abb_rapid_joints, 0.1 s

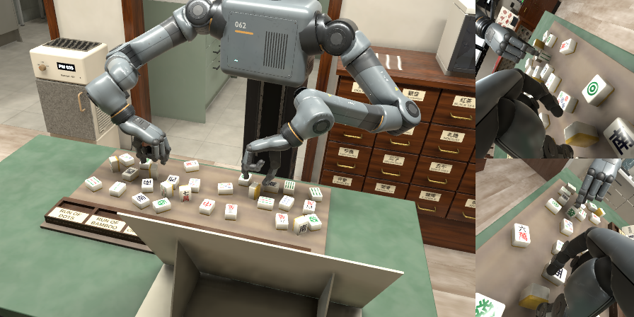R joints 33 53 -28 106 96 -83 -56, 513 -158 71, 0 3 -100, -15 99 3, 22, tips 17 19 123, 26 73 125, 6 44 75, -13 40 67. L joints 7 51 -20 133 66 -63 -43, 471 124 73, 34 -7 -94, -8 99 -11, 22, tips 17 -19 123, 26 -72 125, 6 -44 75, -13 -40 66. Torso joints 612. Base. Camera 1302 377 675, -79 -29 -53, -37 93 5
T_ROB_R: MoveAbsJ [32.8,52.5,-28.4,106.0,95.5,-82.5,-55.6], vmax, fine, tool0;
T_ROB_R: g_MoveTo 22.3;
T_ROB_R: Set_thumb [16.8,19.4,123.3];
T_ROB_R: Set_index [25.9,72.5,124.7];
T_ROB_R: Set_middle [5.6,44.0,74.8];
T_ROB_R: Set_ring [-13.1,40.2,66.7];
T_ROB_L: MoveAbsJ [7.3,51.2,-20.2,133.3,66.4,-63.2,-42.8], vmax, fine, tool0;
T_ROB_L: g_MoveTo 22.3;
T_ROB_L: Set_thumb [16.6,-19.4,123.3];
T_ROB_L: Set_index [25.8,-72.3,124.8];
T_ROB_L: Set_middle [5.6,-43.9,74.8];
T_ROB_L: Set_ring [-13.1,-40.0,66.5];
Set_torso [612.2];
Set_base [0.0,0.0,0.0];

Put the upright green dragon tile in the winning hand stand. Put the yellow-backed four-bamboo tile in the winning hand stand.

T_ROB_R: MoveAbsJ [32.4,51.9,-29.2,105.0,94.8,-82.1,-57.1], vmax, fine, tool0;
T_ROB_R: g_MoveTo 13.9;
T_ROB_R: Set_thumb [16.8,27.4,123.3];
T_ROB_R: Set_index [25.4,65.0,124.7];
T_ROB_R: Set_middle [5.6,44.0,74.4];
T_ROB_R: Set_ring [-13.2,40.3,66.3];
T_ROB_L: MoveAbsJ [6.4,50.7,-21.2,132.4,65.4,-61.8,-43.7], vmax, fine, tool0;
T_ROB_L: g_MoveTo 13.7;
T_ROB_L: Set_thumb [16.7,-27.3,123.3];
T_ROB_L: Set_index [24.8,-64.3,124.8];
T_ROB_L: Set_middle [5.6,-44.2,74.6];
T_ROB_L: Set_ring [-13.2,-40.1,66.3];
